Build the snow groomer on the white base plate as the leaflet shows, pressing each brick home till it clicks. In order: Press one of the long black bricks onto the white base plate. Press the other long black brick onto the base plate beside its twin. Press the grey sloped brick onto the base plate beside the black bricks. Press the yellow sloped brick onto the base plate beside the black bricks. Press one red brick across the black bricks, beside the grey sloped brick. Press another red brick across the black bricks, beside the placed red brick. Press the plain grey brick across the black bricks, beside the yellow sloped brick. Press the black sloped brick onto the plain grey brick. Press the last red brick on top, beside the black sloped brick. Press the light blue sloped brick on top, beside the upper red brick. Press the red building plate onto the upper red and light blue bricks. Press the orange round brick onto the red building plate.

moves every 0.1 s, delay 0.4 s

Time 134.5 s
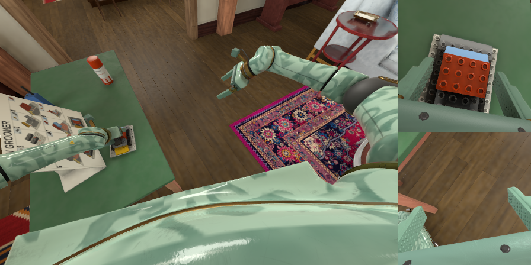C562 R523617373437576515523500597110e600562307 L392654332479581554593500537081e377568251

L503468480502491500500
L504471463501484500500
L502477451501481500500
L500483446501481501500
L498489444501481501500e491495476
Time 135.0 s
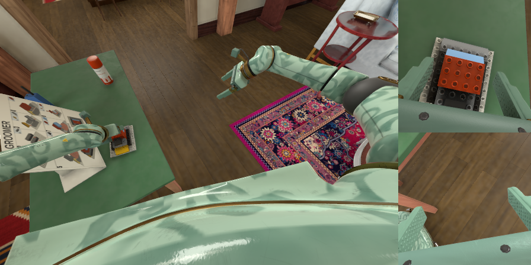C562 R523617373437576515523500597110e600562307 L393647330477581554592499540081e375565249

L495492443500481501500
L492496443500481501500
L489500442500481500500
L486502442500481500500
L483504442500481501500
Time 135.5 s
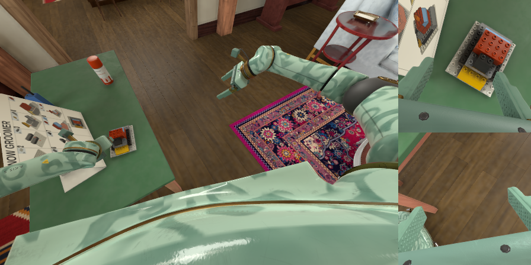C562 R523617373437576515523500597110e600562307 L394637307461580547576499565081e369562237

L481507444500480501500
L478510445500480501500
L476513447500481501500
L474516448500481501500
L473518451500481501500
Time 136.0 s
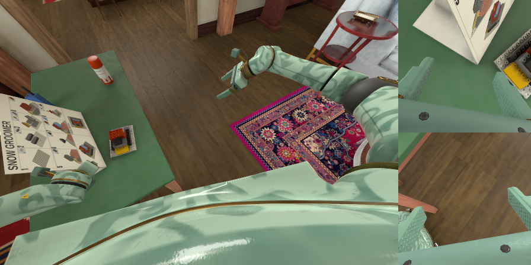C561 R523617373437576515523500597110e600562307 L387637275446579530548499588081e366559223

L471521453499481501500
L472525456499482501500
L473528460499482501500
L479528468500484501500
L486527477500487500500
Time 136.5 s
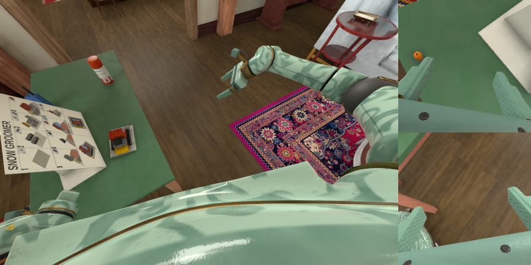C561 R523617373437576515523500597110e600562307 L374644248438578510515499599081e365554212

L493516488500493500500e501507506
L498506496
hold
hold
L499504497499500499462
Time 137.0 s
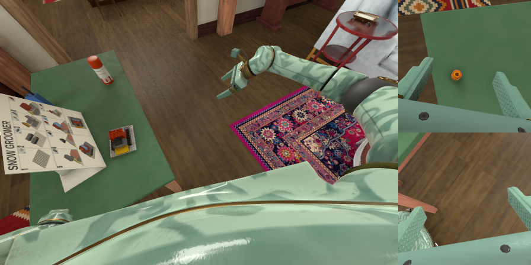C561 R523617373437576515523500597110e600562307 L363658231436576492487500599081e365557210

L498509496
L499514497
L500515499
L501512500
L501508500
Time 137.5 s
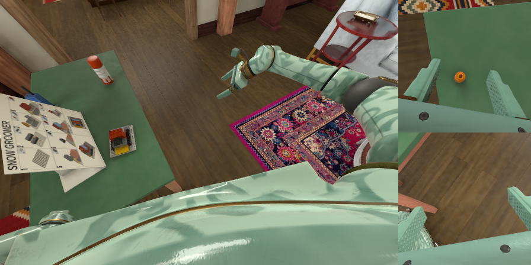C561 R523617373437576515523500597110e600562307 L362660230437577491486500599047e365557212

hold
hold
hold
L500500500
hold
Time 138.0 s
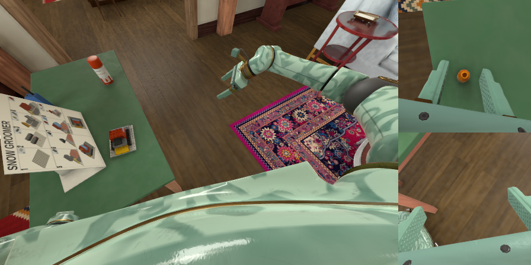C562 R523617373437576515523500597110e600562307 L362666229437577491486501599043e367562213

L499501500
L499502500500499501500
hold
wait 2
L500499500500500500460
L500499500500500500460
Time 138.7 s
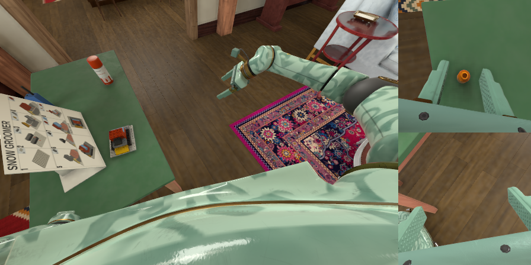C561 R523617373437576515523500597110e600562307 L362666229436576490486500599043e367563214

L500500500500500500479
hold
L501492500500501500500
L501478501501503500500
L506466508501508500500
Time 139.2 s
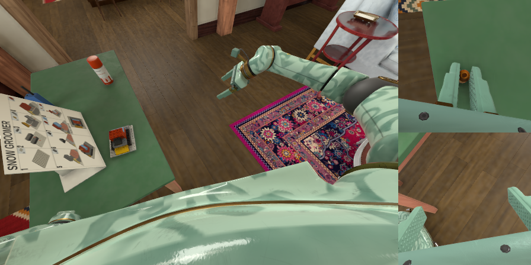C562 R523617373437576515523500597110e600562307 L362666229436576490485500599014e367563214

L516460519500513500500
L523461530500517501500
L527465538500519501500
L529471543501519500500
L529476547501519500500
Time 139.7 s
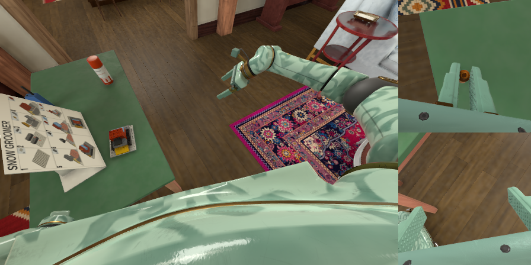C561 R523617373437576515523500597110e600562308 L364656232436577496493500600014e366557211

L528480550500519500500
L526483551500519501500
L524486554501519500500e503510523
L521489554501518500500e503508525
L519491556500518500500
